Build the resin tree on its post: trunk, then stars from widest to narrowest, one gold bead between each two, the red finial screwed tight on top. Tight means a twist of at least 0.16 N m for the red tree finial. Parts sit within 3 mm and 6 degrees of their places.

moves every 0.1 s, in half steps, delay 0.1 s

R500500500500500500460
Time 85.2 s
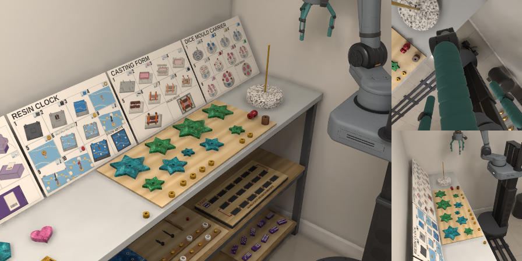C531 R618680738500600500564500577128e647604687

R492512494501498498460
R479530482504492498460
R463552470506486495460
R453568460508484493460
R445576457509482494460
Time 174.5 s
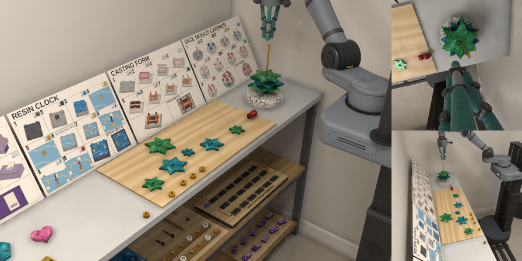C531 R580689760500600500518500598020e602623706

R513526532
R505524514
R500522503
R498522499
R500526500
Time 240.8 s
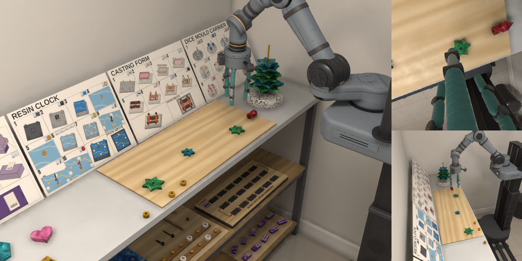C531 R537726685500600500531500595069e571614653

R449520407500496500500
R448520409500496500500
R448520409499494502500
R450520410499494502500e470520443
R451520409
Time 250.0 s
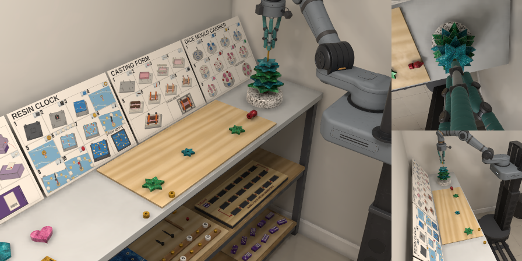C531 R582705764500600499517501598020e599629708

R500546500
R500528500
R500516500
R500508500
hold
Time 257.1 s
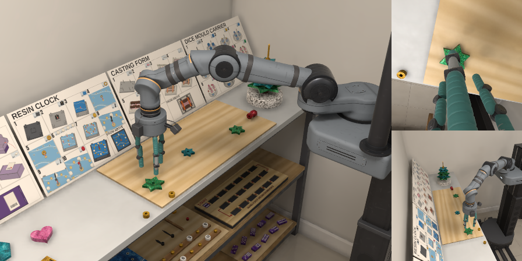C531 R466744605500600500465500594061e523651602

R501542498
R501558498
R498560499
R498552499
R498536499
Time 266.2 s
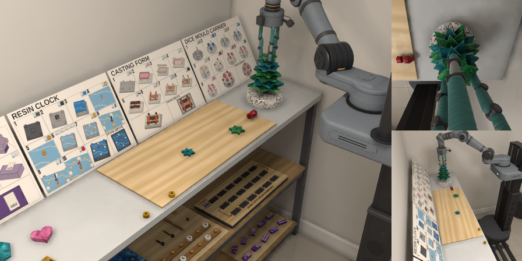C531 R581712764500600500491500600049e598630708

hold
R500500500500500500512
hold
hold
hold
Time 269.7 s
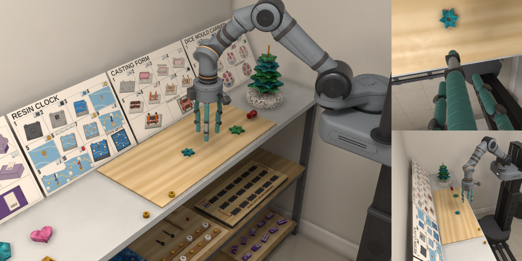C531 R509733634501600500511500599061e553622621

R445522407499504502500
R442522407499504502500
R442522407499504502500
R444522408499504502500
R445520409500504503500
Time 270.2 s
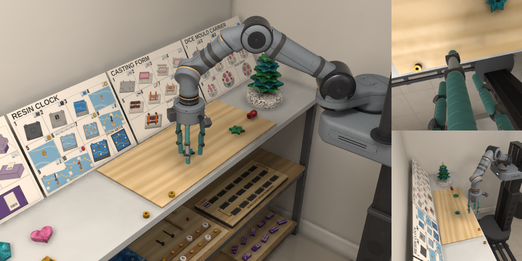C531 R494739608501600500515500599061e544635606

R446520412
R453518423498502503500
R465514444
R477508471499502502500
R488502489
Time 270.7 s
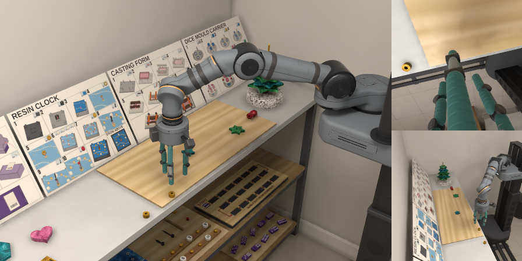C531 R483743590501600500517500598061e538649597

R496500499
hold
hold
R497522500500500500473
R496544502
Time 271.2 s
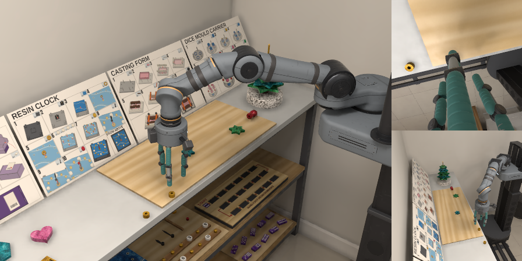C531 R483745590500600500518500598061e538651597

R496560502
R496560502
R498552499
R498536499
R498524499
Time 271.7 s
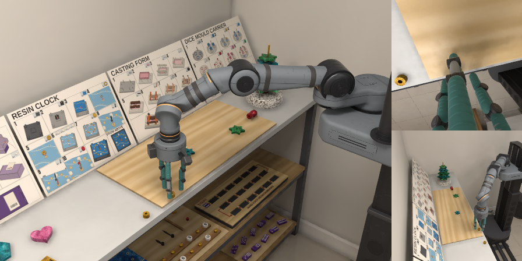C531 R482759590501600500517500598040e536662597

R499516502
R499508502
hold
hold
hold
R500500500500500500484
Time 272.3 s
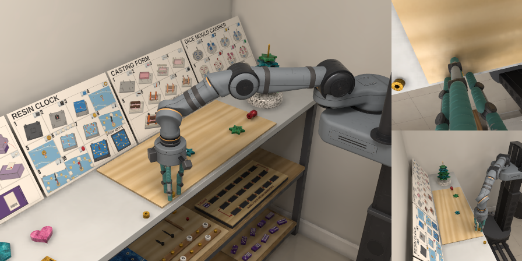C531 R482761590500600500518500598034e536663597

hold
hold
hold
R500500500500500500495
hold
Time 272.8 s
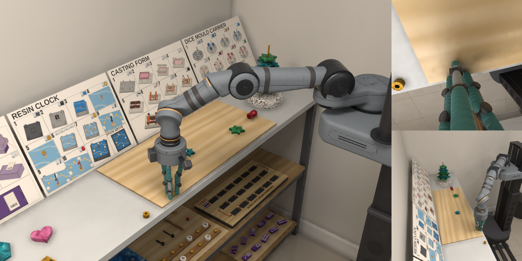C531 R482761590500600500518500598020e536663597

R502488504
R506466509e508464499
R516450529e514438508
R535446556500500500500e519416524
R546450582
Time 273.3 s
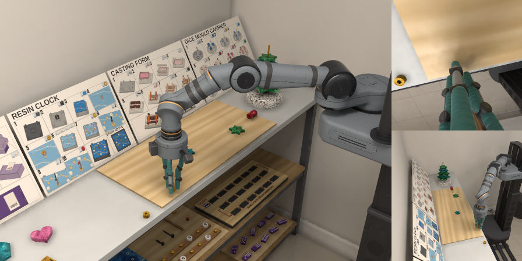C531 R484754595499600500517500598020e539650600

R552454591
R552456591
R550458587
R550460587
R552462591
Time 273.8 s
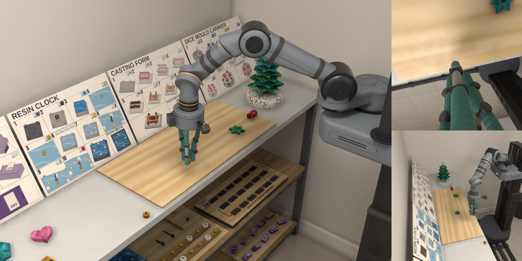C531 R498741618499600499517501599020e547631613

R551462593
R549462591
R549462591
R549462591e535472546
R551462593
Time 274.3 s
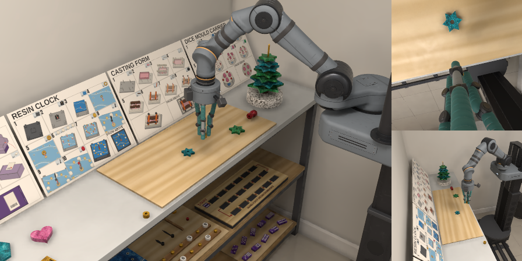C531 R512731643499600500517501599020e557620627

R550462590
R549464591
R548464593
R549464591
R550462590
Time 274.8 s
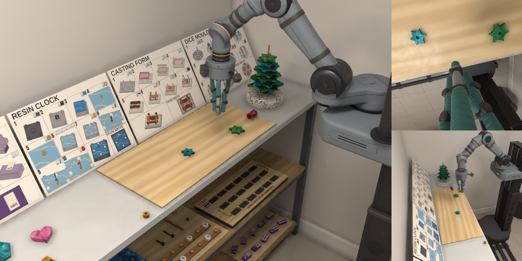C531 R526720667500600500517500599020e567613640

R550464590
R549464591
R549464591
R549466591
R548466590
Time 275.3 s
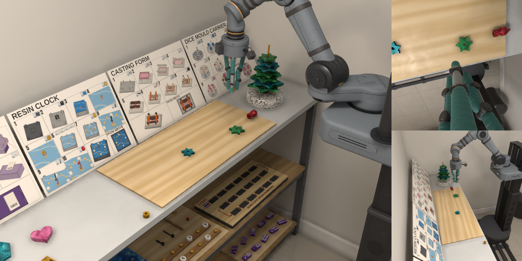C531 R540710692500600499517501598020e576609654

R549464589
R549464591
R549466591
R549466591
R551466593e525514556
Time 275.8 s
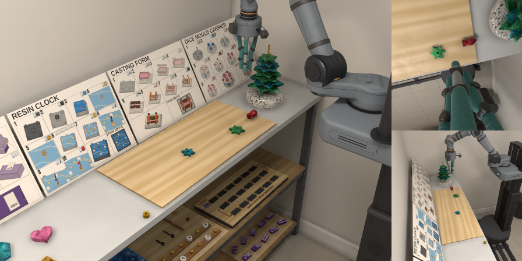C531 R554700716500600499517501598020e584610670

R551464593
R550466590
R548466590
R548468590
R543472577
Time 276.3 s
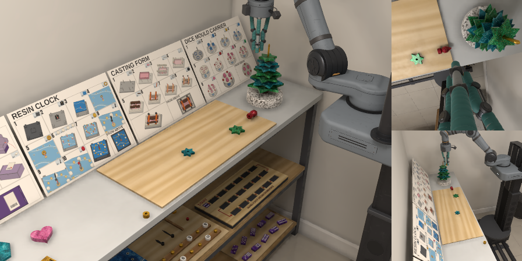C531 R568691741500600499518501598020e592615689

R529480554
R516488532
hold
R499500502
hold
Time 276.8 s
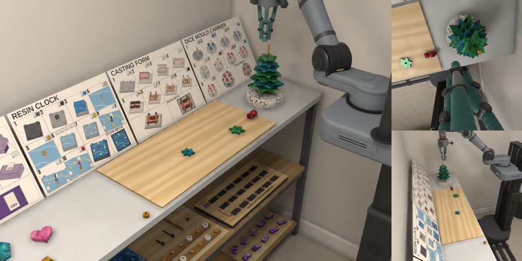C531 R574687751500600499518501598020e595618696

hold
R511502518
R520506537
R529512551
R530518557
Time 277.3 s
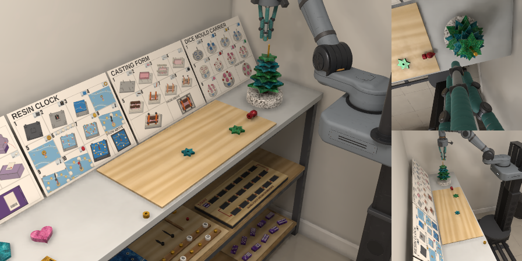C531 R577688756500600500518500598020e597623703

R525522543
R514524525
R502522511
R499522502
R500522500
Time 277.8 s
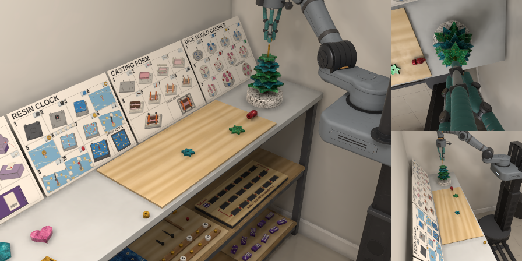C531 R581694764500600499518501598020e600628709

R502522501
R502530501
R500540500
R498546499e489516492
R498546499e490516493
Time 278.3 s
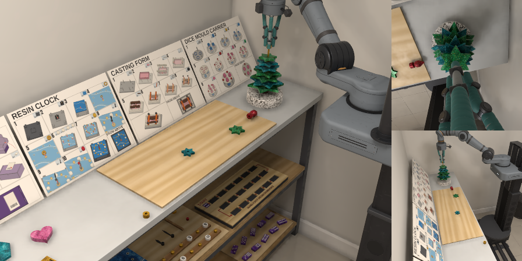C531 R581702764500600499518501598020e598630708

R500536500
R499520502
R500510500
hold
hold
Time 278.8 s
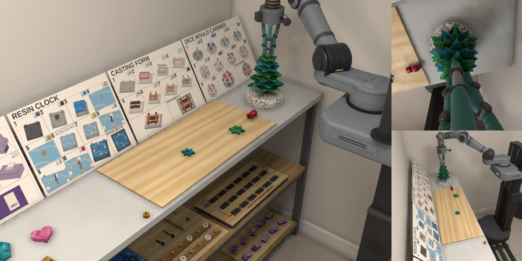C531 R581709764500600499518501598020e597632707

hold
R500496500500500500534
R500494500
R500492500
R500490500
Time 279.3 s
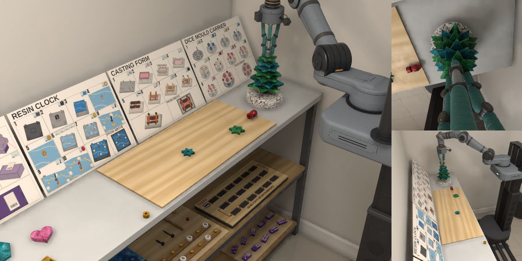C531 R581708764500600500518500598031e597631707

R502486501
R502480501
R500472500
R498468496
R496470472
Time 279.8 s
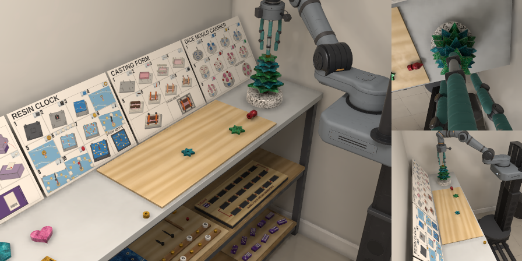C531 R581703764500600500518500598054e598629707

R491480446
R476504425
R465530417500502500500
R458548416500504500500
R458554419e463494435
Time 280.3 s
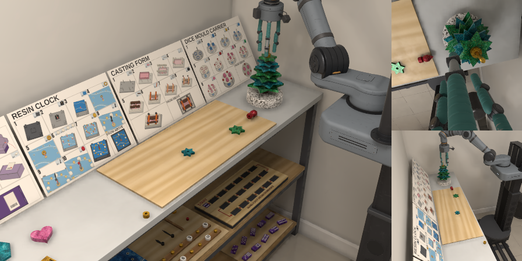C531 R575704747499600500519500598054e592619690

R457556421498504499500
R455556419
R456556422501502498500
R457556423501504498500
R457556421
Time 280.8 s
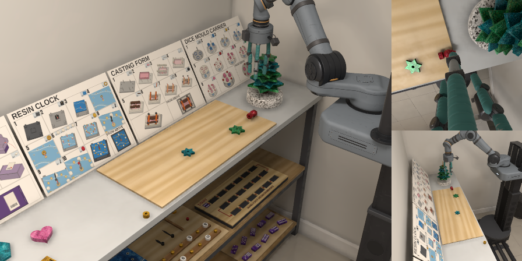C531 R563720726500600500521500598054e583620676

R456556422500502500500
R456558422500504500500
R457556423
R457556423498502499500
R460552430499502502500
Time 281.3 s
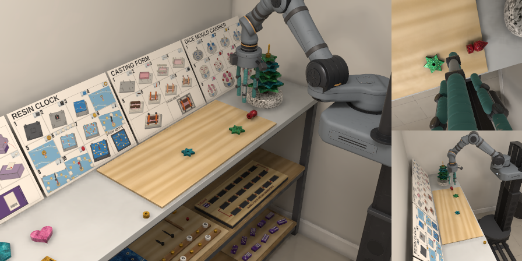C531 R551736705500600500524500597054e573624665

R468540446499502502500
R480526463500502500500
R490512483
R496504495
hold
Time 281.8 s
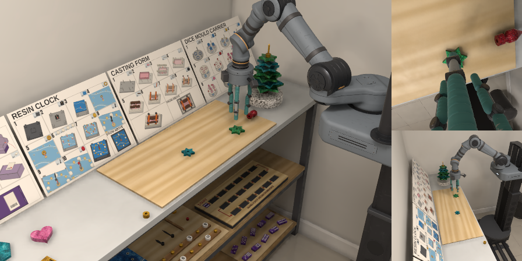C531 R544744695500600500526500597054e569627661

hold
R501520498
R502542497
R501558498e490540510
R500560500e490544510
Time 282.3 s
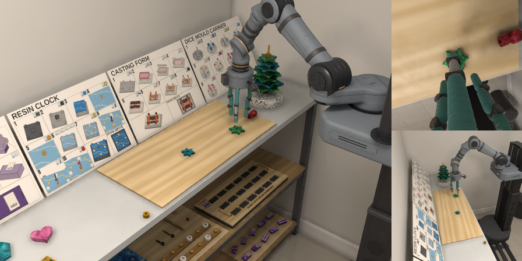C531 R545750694500600500526500597054e567632663

R501548498
R500534500
R500524500
R500516500
R500506500
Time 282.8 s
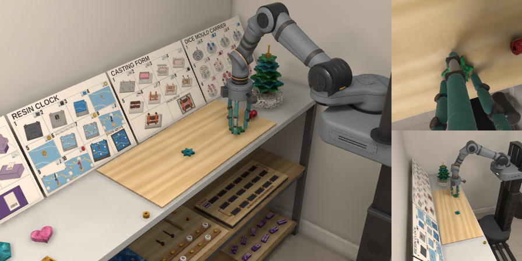C531 R545761694500600500526500597054e565639666

R500502500
hold
hold
R500500500500500500483
hold
hold
